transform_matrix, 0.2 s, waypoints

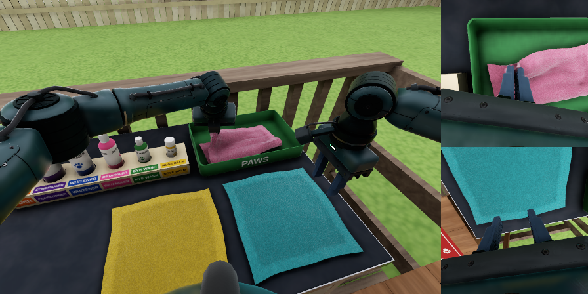R 413 -232 111, 1 0 -100, 97 25 1, 44. L 645 16 74, 45 0 -89, 1 -100 0, 4. Base. Head 0 42. Camera 113 0 481, 74 0 -67, 0 -100 0
right matrix: -0.248 0.969 0.008 0.413 0.969 0.248 0.001 -0.232 -0.001 0.008 -1.000 0.111; gripper: 0.044
left matrix: 0.892 0.011 0.453 0.645 0.011 -1.000 0.002 0.016 0.453 0.003 -0.892 0.074; gripper: 0.004
base: 0.000 0.000 0.000
head: -0.001 0.731

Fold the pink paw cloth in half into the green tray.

left matrix: 0.892 0.010 0.452 0.634 0.010 -1.000 0.002 0.014 0.452 0.002 -0.892 0.082
head: -0.004 0.733
